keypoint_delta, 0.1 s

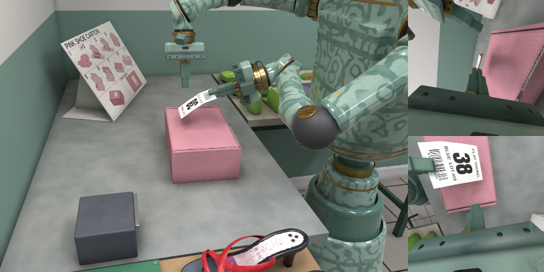R -46 354 991, 4 98 -20, -98 0 -18, 0. L 37 350 905, -94 34 -3, 34 94 5, 0. Base. Camera 534, 1 47 88, 100 -3 0

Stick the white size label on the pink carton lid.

R500500500 L498511499501499500501499500 B500500500
